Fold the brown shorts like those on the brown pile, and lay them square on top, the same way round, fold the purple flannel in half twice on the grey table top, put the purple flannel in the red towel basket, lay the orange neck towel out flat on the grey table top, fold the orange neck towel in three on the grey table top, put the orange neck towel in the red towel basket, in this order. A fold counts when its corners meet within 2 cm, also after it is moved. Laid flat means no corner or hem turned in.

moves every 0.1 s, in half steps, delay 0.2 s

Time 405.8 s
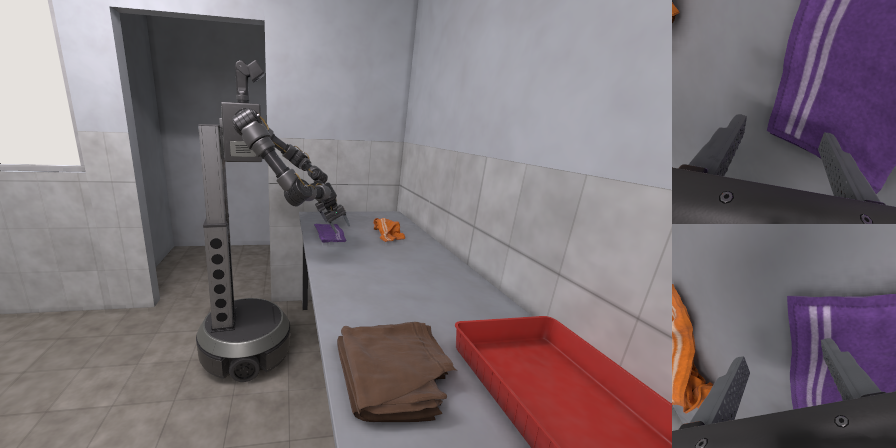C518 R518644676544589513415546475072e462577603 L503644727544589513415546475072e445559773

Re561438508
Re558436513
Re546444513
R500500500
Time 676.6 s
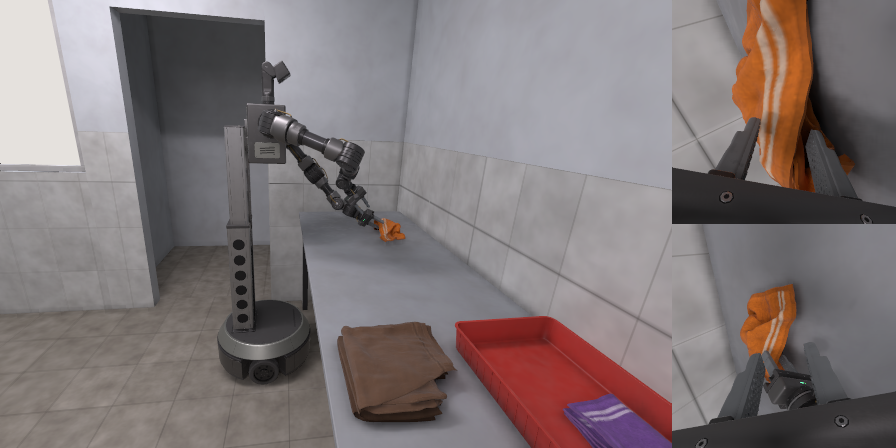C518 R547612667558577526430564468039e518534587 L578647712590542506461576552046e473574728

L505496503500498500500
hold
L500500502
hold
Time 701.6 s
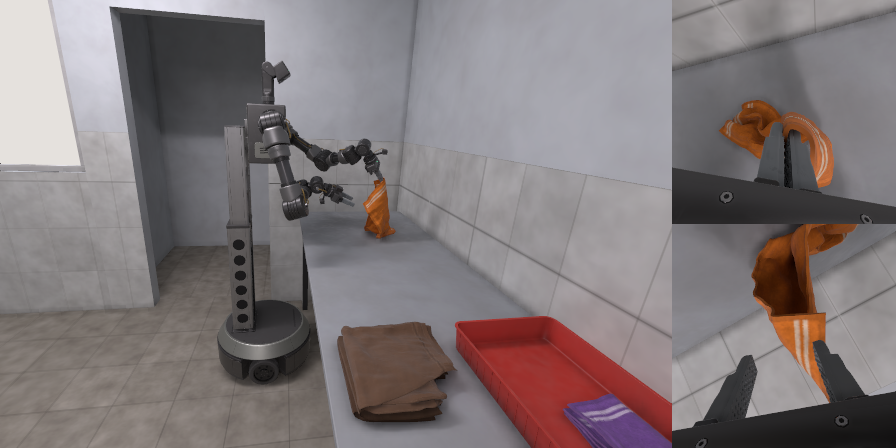C518 R530601664588543519493472596060e461593594 L569574678554582518481533407003e488553720

R548502543500532500500e466504644
R551502543500528500500e479492629
R543502532500520498500e494488593
R529500521500512498500
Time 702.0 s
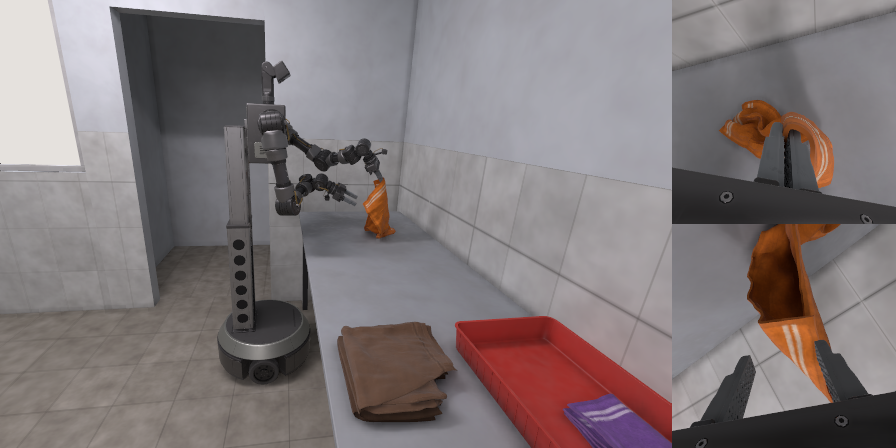C518 R536601672590544501515469594059e449598622 L569574679554582518481532407003e488553720

hold
hold
R500498500
R500498502
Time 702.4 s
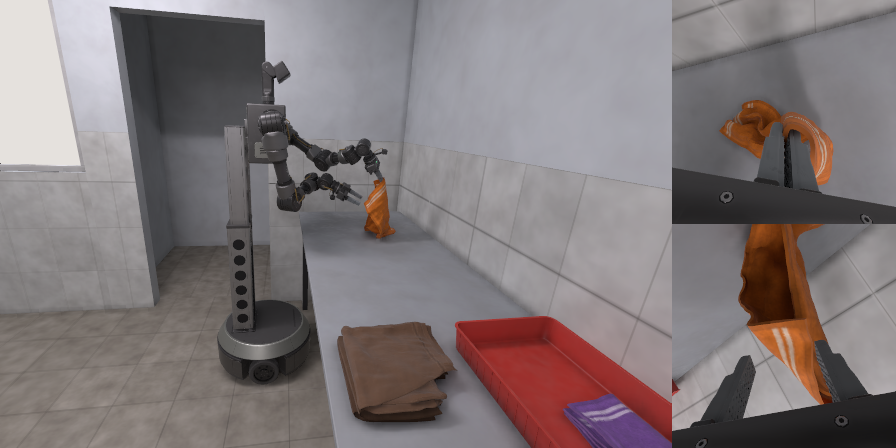C518 R541602676590544494522469592059e448596635 L569574679554582518481532407003e489554720

hold
hold
hold
hold
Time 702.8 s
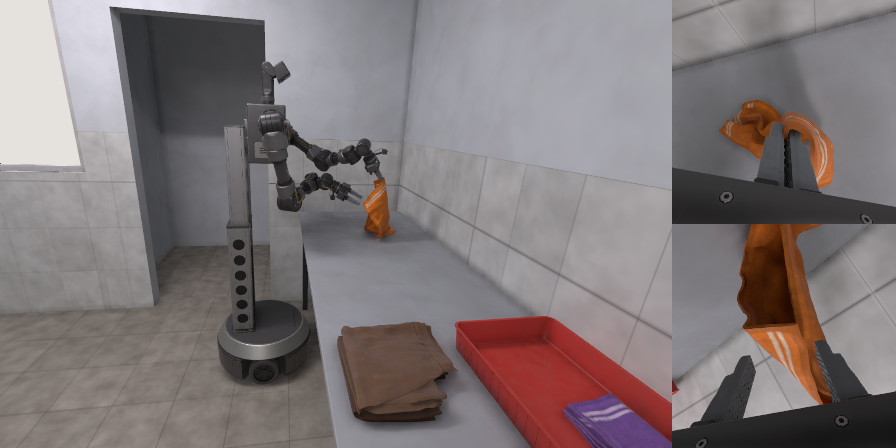C518 R541601676590544494522469593059e448596635 L569574679554582518481532407003e488554720

hold
hold
hold
hold
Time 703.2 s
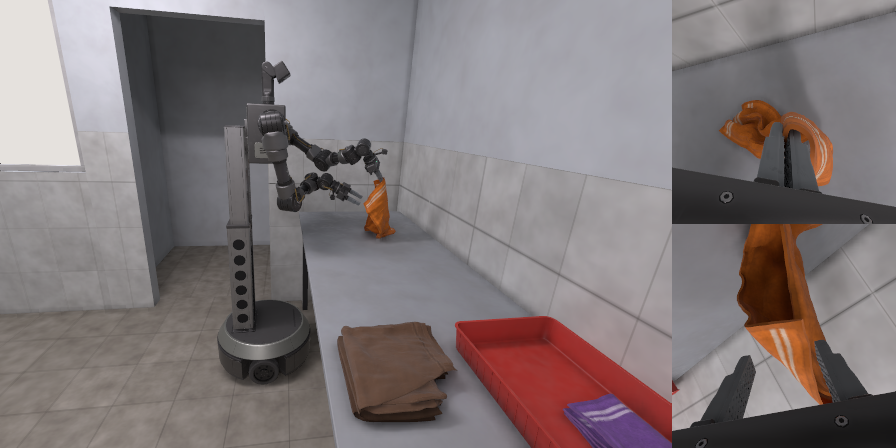C518 R541601676590544494522469593059e448596635 L569574678554582518481533407003e488554720

hold
R506502501
R515506501
R525510503
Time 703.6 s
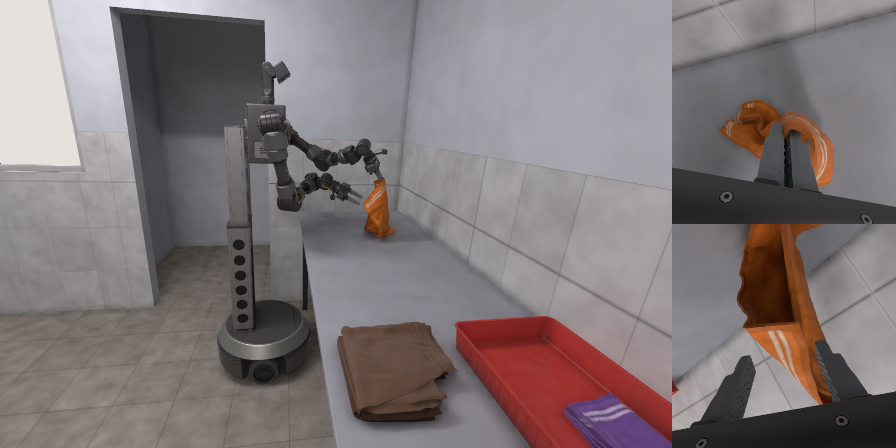C518 R541601676590544494521469593059e448596635 L569574679554582518481532407003e488554720

R531512504
R537514503e515494503
R539516500e515494503
R534516497500500500500e511496502
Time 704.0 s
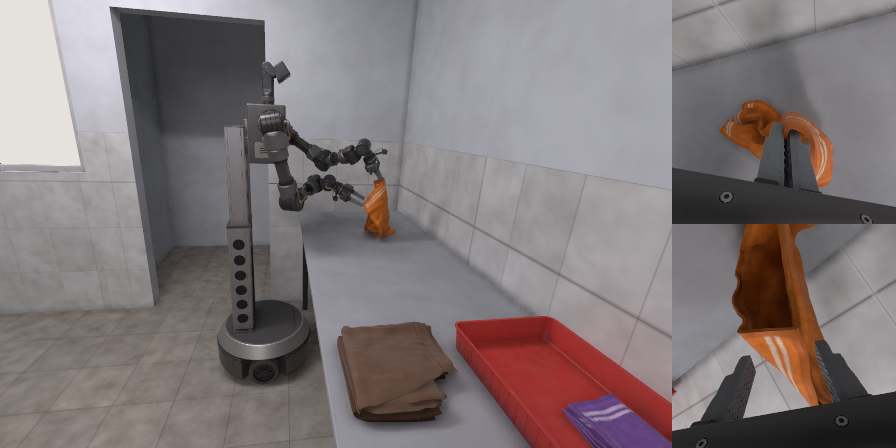C518 R546603677590544494522469593059e451595635 L569574679554582518481532407003e488554720

R527516494e506500499
R514512491
R504510487
R496508482
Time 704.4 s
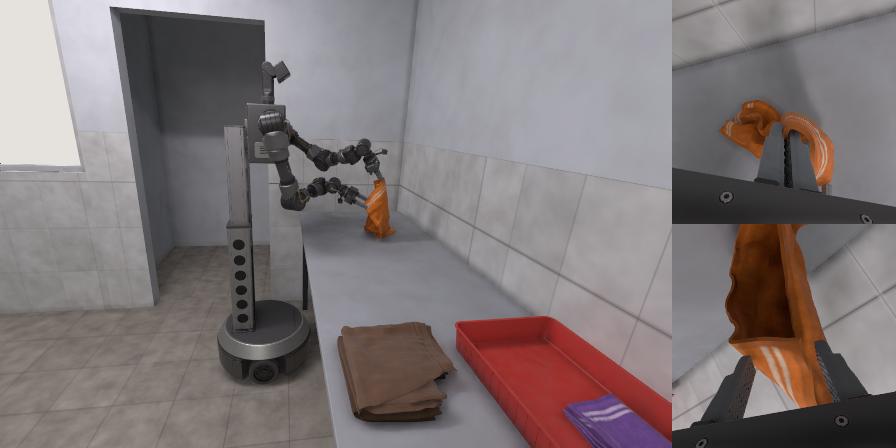C518 R553607676590544493522469593059e453595636 L569574679554582518481532407003e488553720

R496508478
R493504477
R494502479500498500500
R494500479500496500500
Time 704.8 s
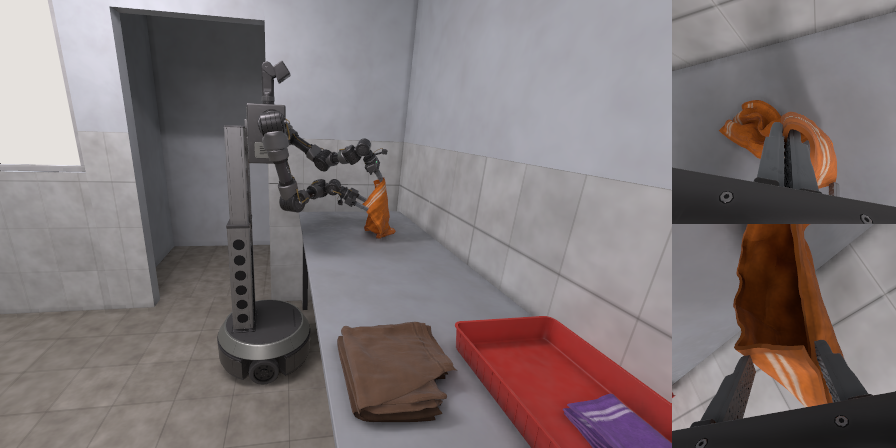C518 R552608672590544494522469593059e452596633 L569574679554582518481532407003e488553720

R496498478500496500500
R494496479500496500500
R494496479500494500500
R492494481500494500500
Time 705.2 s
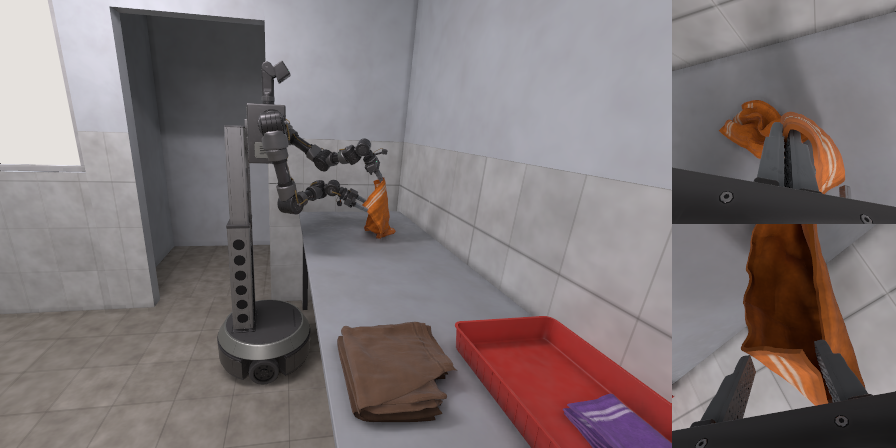C518 R551608668590544496520469593059e451597628 L569574679554582518481532407003e488553720

R494492481500494500500
R494492483
R495494487500498500500
R496496493500498500500
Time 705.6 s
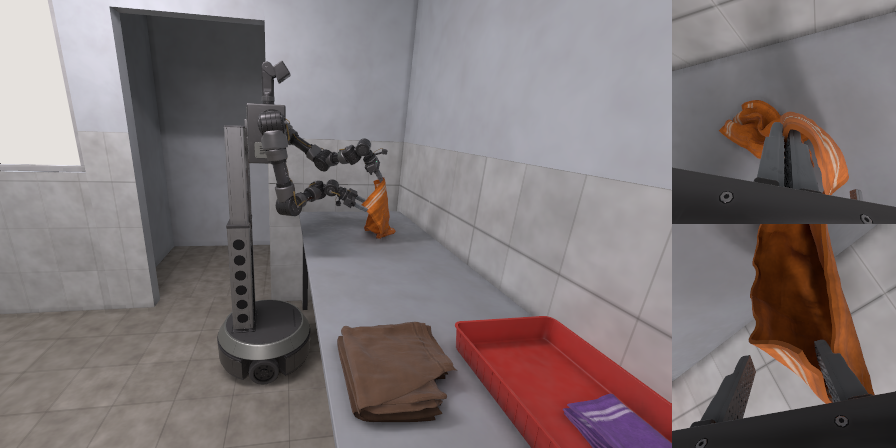C518 R550607664590544499516469594059e450598622 L569574679554582518481532407003e488553720

R500498498
hold
hold
hold
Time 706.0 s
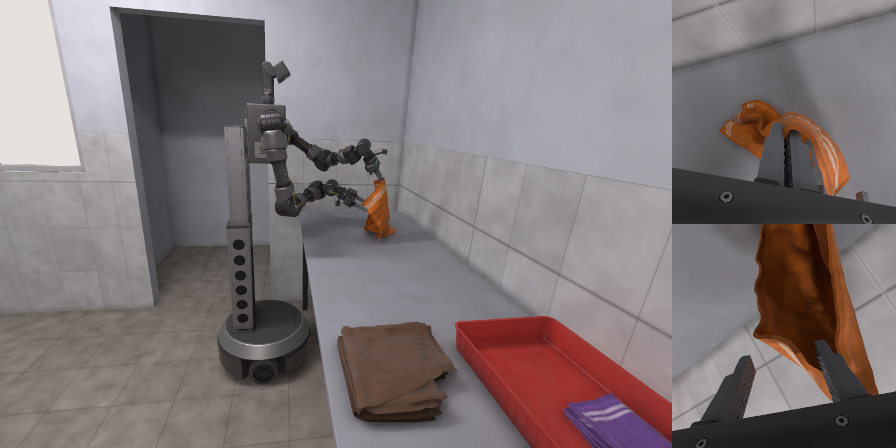C518 R549606663590544500515469594059e449598619 L569574679554582518481532407003e488553720

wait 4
R500498500500500500490
R500498502500500500480
hold
R499500504500500500487
R499500504
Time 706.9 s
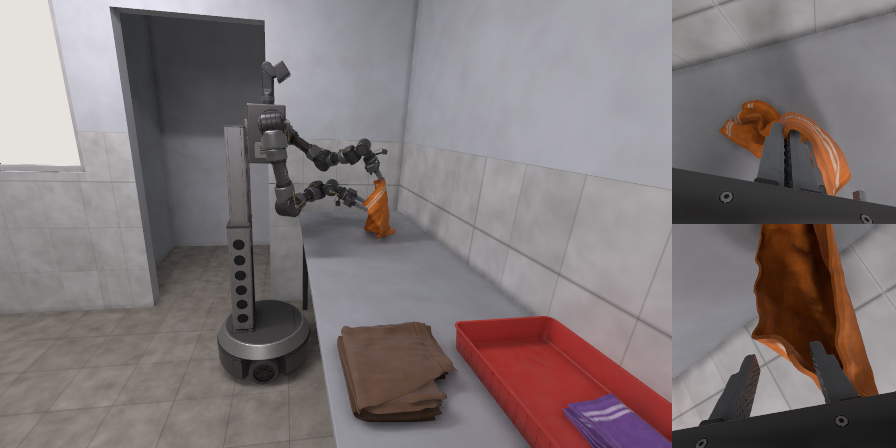C518 R550606663590544500515469594043e449598619 L569574679554582518481532407003e488553720

R499498504500500500490
R501498504
R501498504500500500490
hold
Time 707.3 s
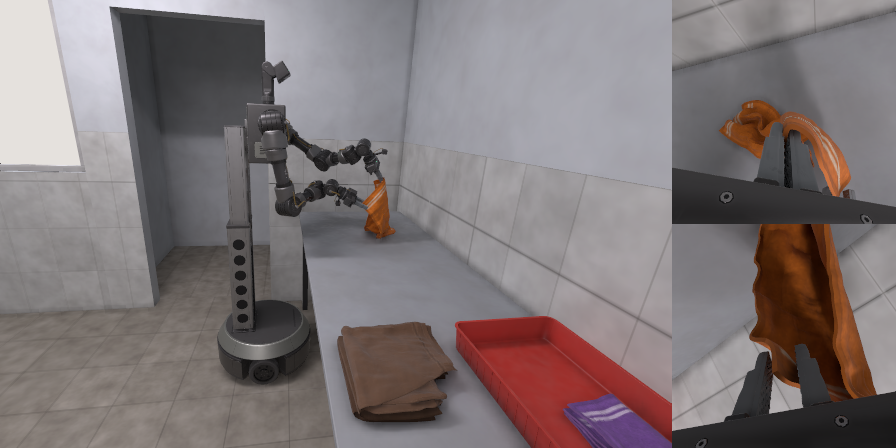C518 R550606664590544500515469594020e449598620 L569574679554582518481532407003e488553720

R500498502500500500495
R501498504500500500495
hold
hold
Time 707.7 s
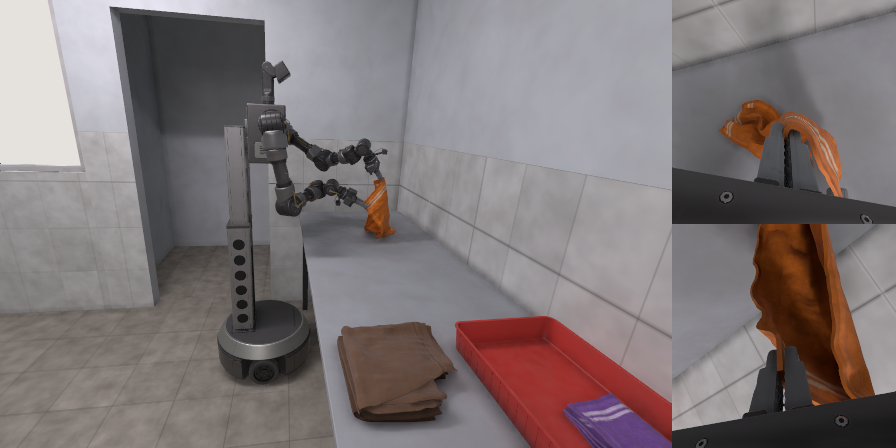C518 R550606664590544500515469594004e449598621 L569574679554582518481532407003e488553720

hold
R500500500500500500490
hold
hold
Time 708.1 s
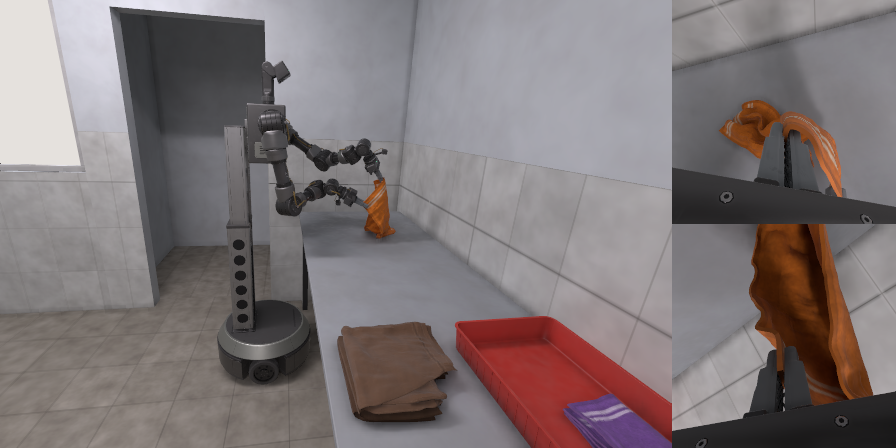C518 R550606665590544500515469594004e450598621 L569574679554582518481532407003e488553720

hold
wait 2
R498500500496498499500 L500500500502502500500
R498498500494496499500 L500498500502504500500
R500498500487490498500 L500496502504508497500
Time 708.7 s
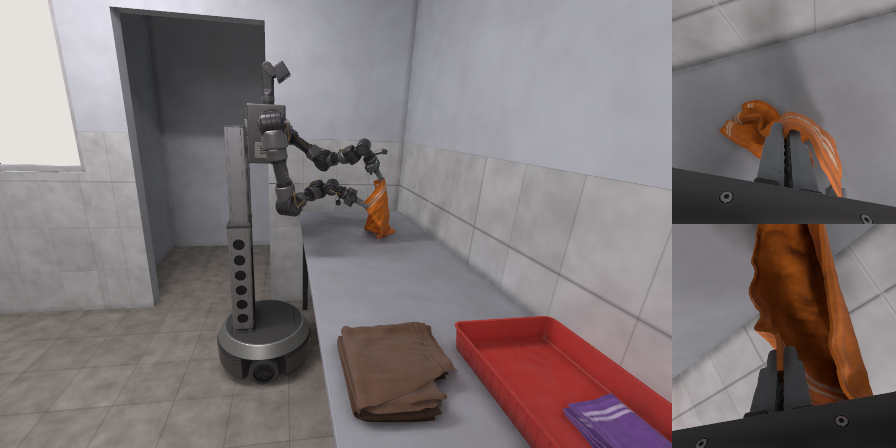C518 R550606665590544500515469594003e450598621 L569574679554582518481533407003e488553720

R500496502482486500500 L499494504505510497500
R500494502475482499500 L500494508510514498500
R500490502471480498500e519496474 L500492508512516498500
R502488502469478498500 L498490513512516498500
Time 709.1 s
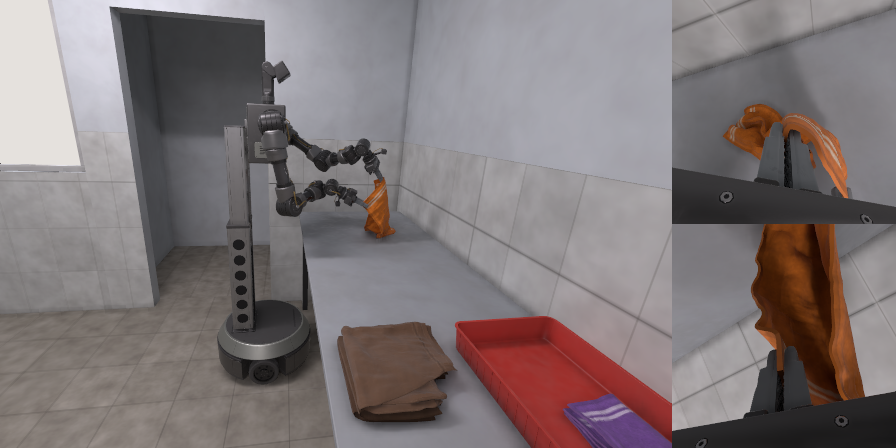C518 R550605665590543502508478597003e450598619 L569574679556581518477536410003e488554721

R503484504469476498500 L498490511511516496500
R503482504469476500500 L498488513511518496500
R503480504469478498500 L499486515512518498500
R505478503469478498500 L497484517510516498500
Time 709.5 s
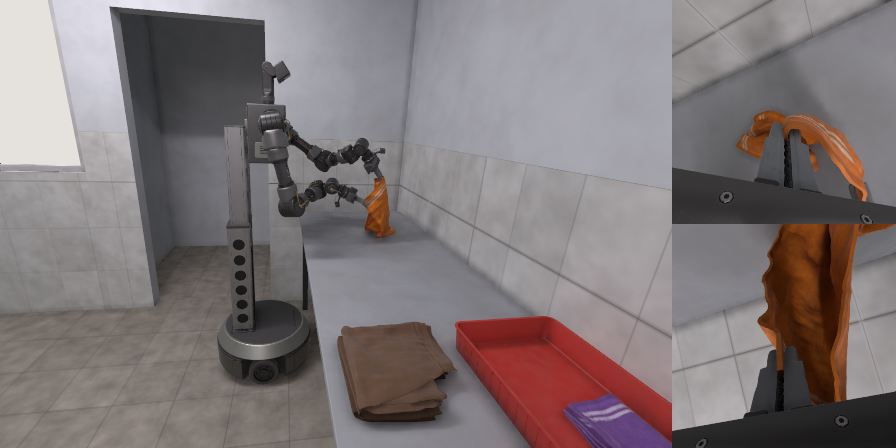C518 R550603665590543507493498600003e454597614 L569572681560578518468544416003e489555725

R505474503471478498500 L498484519512516498500
R505472503471478500500 L495484517511518496500
R504472501469478498500 L495482517511518496500
R505470503469478498500 L496482519512516498500
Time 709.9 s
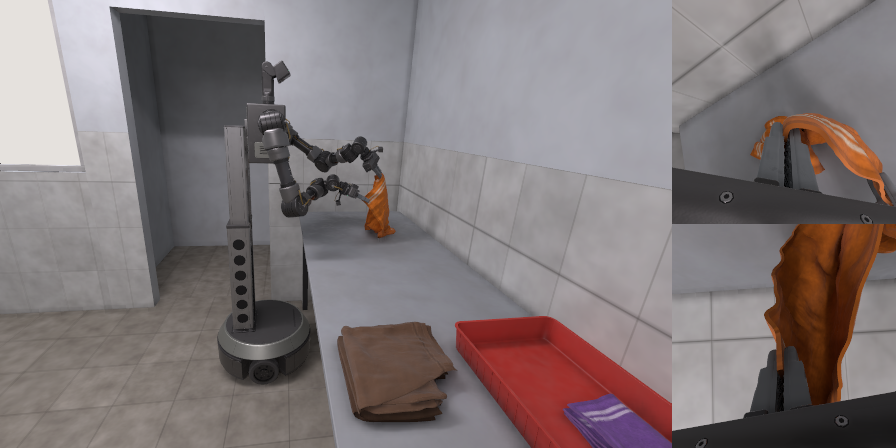C518 R551598666589544511479518596003e458596611 L569569684563576516460550423003e489556730

R505468503469478498500 L498482521512516498500
R507466503471478500500 L498482521512516498500
R507466503469478498500 L496480521511518496500
R509464502469476498500e542484494 L497478523511518496500
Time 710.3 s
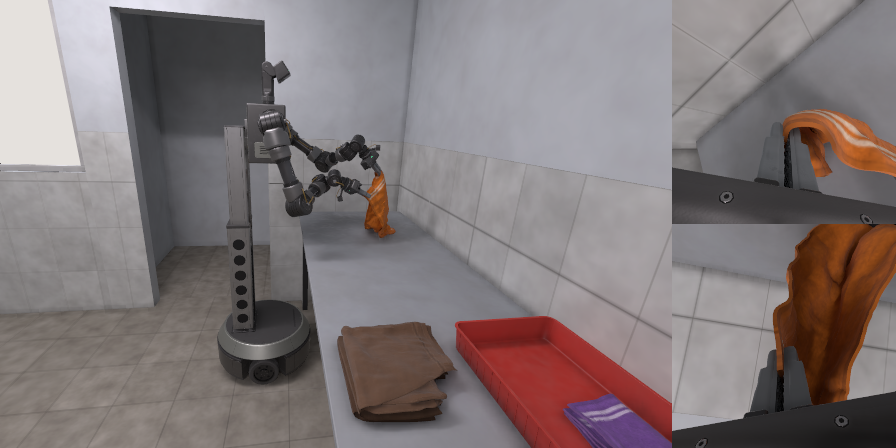C518 R552593666588546515466537586003e463594609 L568565688567573514453557433003e489557735

R507464503469478498500 L497480523511516496500
R507464503469478500500e535488511 L497478523512516498500
R507464505471478498500e518492529 L495478524512516498500
R511460506473476495500e513494524 L495476526511520494500
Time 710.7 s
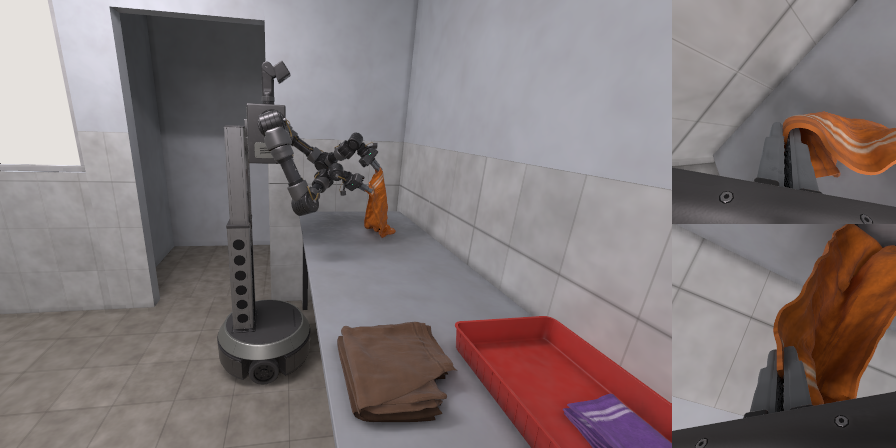C518 R553586667586548519454554571003e470592609 L567562692570570512447563443003e488559740

R513456505474474495500e522490506 L494478530511520492500
R518448509476474493500e536482489 L495476536511522492500
R523440512478472492500e533480489 L493474538509522492500
R527434513478472492500e512492520 L492472540508522490500
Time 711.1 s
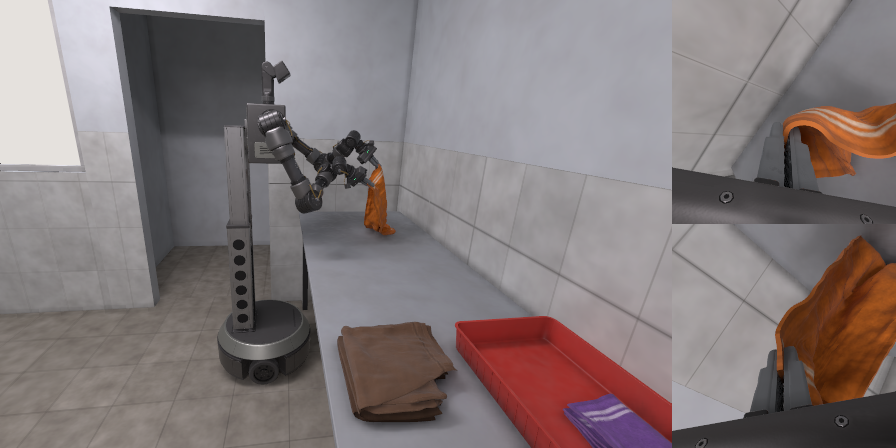C518 R556578668583550524446566552003e474590612 L566557697574567508443568455003e486561744

R527430515478472492500e496502560 L490468543510522490500
R528426517478472492500e496498591 L489466547510522490500
R528424519478472492500e510486598 L490464549510522490500
R530422516478472492500e528470588 L492464542510522490500
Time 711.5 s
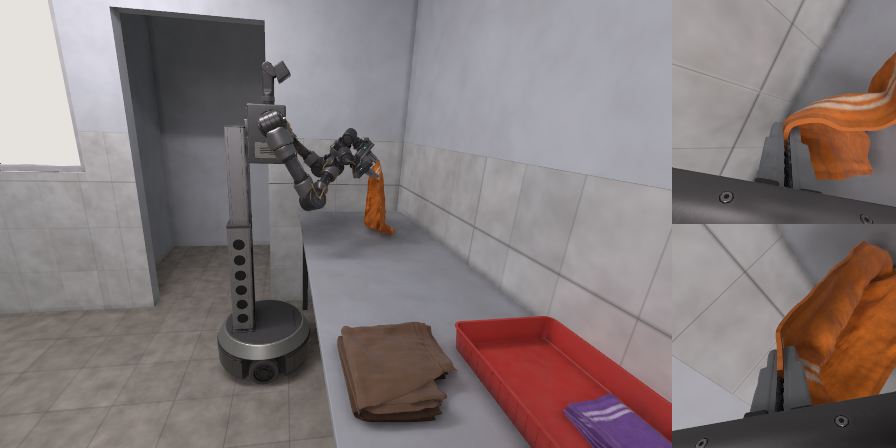C518 R561565670581550531442575531003e478588616 L565551705578562500441574468003e482567748

R531424514476472493500e543458573 L495462536510522490500e479522466
R531424512476474493500e554450556 L495460527510522490500
R529424511478476492500e557446541 L496458521510520490500
R525424511484480491500e555446532 L497456515508516490500
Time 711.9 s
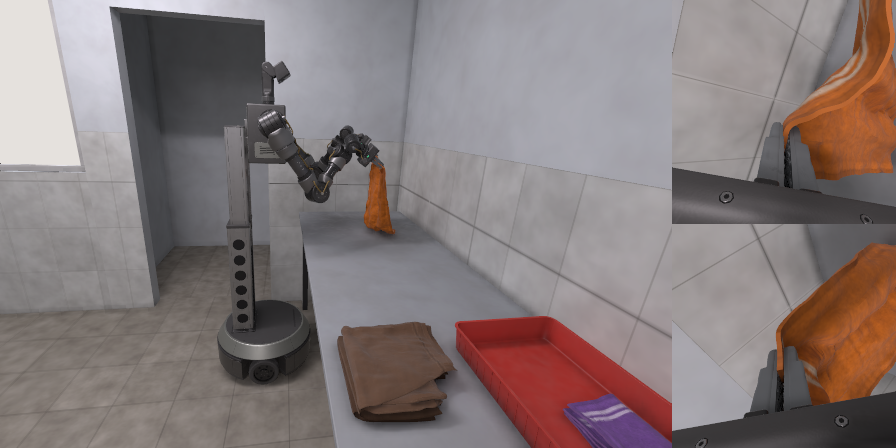C518 R567550674577552538442581508003e482583633 L563544714581557492442579482003e476573743

R520424510490486492500 L498454513506510491500
R520428510494494493500 L502450510505504493500
R520428508499498494500 L506444507503502493500
R522428506500500492500 L509440506503500493500
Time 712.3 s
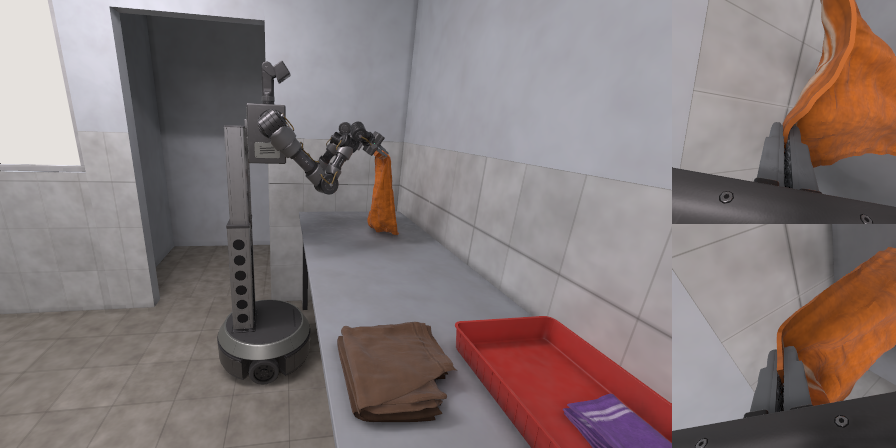C518 R572536676574552542446584493003e493573640 L563536716584553486446584491003e476573733

R520426506 L511440504501500494500
R520426506500500492500 L513434505500500492500
R518424507500500492500 L513430505500500492500
R518426507502500491500 L516426507500500492500
